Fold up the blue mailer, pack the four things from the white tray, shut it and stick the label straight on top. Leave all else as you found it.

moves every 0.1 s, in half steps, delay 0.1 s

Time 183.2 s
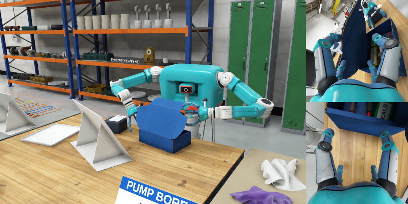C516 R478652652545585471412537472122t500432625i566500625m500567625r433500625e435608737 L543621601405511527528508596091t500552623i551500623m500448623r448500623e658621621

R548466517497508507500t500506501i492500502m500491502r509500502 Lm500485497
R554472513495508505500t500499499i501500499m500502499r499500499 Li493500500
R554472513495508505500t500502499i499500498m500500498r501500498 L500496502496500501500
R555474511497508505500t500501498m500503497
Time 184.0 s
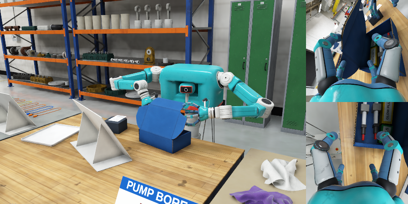C516 R500641655534586462406528481109t500439623i562500623m500561623r438500623e435602732 L543621601404511527528508596092t500552623i551500623m500447623r448500623e658621621

R557494478495508505500t500508500i495500500m500496500r505500500 Li494500500
R554498475495508507500t500502500i495500500m500496500r505500500 Li494500500m500487498
R551502471495508505500t500507500i495500500m500495500r505500500e533498444
R551502469495508505500t500501500i495500500r505500500
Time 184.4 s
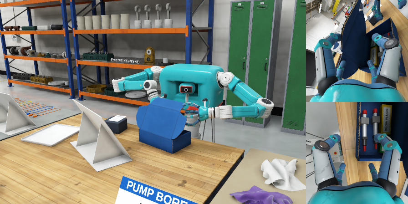C516 R512641650527586457404523486099t500444623i556500623m500557623r444500623e441602720 L543621601404511527528508596092t500552623i551500624m500446623r448500623e658621621

R548502468495508505500t500508500i495500500m500495500r505500500 Li495500500m500488499
R546504466495508505500t500501500i495500500m500495500r505500500
R546506464495508505500t500508500i495500500m500495500r505500500
R545504460495508505500t500501500i495500500m500495500r505500500 Li495500499m500489498
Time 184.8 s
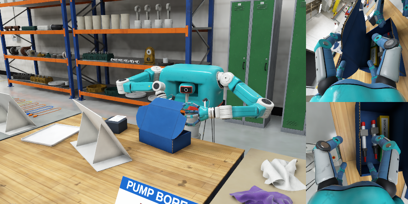C516 R522642642521586453402519491088t500450623i550500623m500551623r450500623e450603709 L543621601404511527528508596093t500552623i552500624m500446623r448500623e658621621

R543504461495508505500t500508500i495500500m500495500r505500500 Lm500490498
R541504461493508506500i495500500m500495500r505500500 Lm500491498
R541506459493508504500t500508500i495500500m500495500r505500500e548500464 Lm500491499
R543506459495508503500i495500500m500495500r505500500
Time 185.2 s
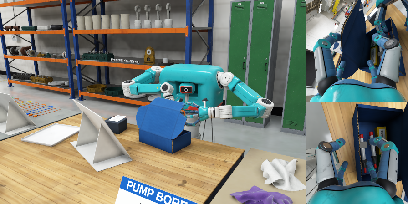C516 R531644633515584448401515496075t500457623i545500623m500545623r456500623e460604699 L543621601404511527528508596093t500552623i552500623m500445623r448500623e658621620

R534510467495506503500t500505500i495500500m500495500r505500500 Lm500492499
R515520483t500504500i495500500m500495500r505500500
R501528496t500505500i495500500m500495500r505500500 Lm500493499
R498530498t500504500i495500500m500495500r505500500 Li494500500
